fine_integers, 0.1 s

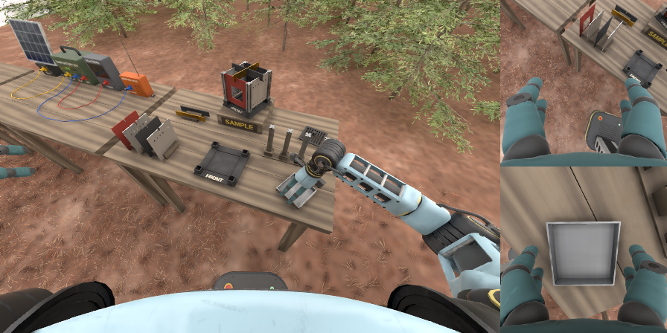R 446 -179 42, 13 12 -98, 67 -74 0, 112, tips 19 -71 128, 19 71 128, -19 71 128, -19 -71 128. L 271 441 381, 58 15 -80, 32 -95 5, 112, tips 19 66 131, 19 -66 131, -19 -66 131, -19 66 131. Base. Camera 125 1 596, 60 0 -80, 1 -100 0
44649,-17886,4187,-28622,-10990,-2499,11170,1858,-7065,12820,1857,7064,12823,-1857,7064,12823,-1857,-7134,12804,27096,44115,38117,-28970,-4959,-9647,11170,1857,6612,13103,1857,-6616,13100,-1857,-6616,13100,-1857,6616,13100,0,0,0

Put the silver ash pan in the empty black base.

44633,-17848,2525,-28698,-11030,-2434,11170,1858,-6712,13020,1857,6711,13022,-1857,6710,13022,-1857,-6628,13058,27098,44096,38123,-28964,-4958,-9669,11170,1857,6612,13103,1857,-6616,13100,-1857,-6616,13100,-1857,6616,13100,0,0,0
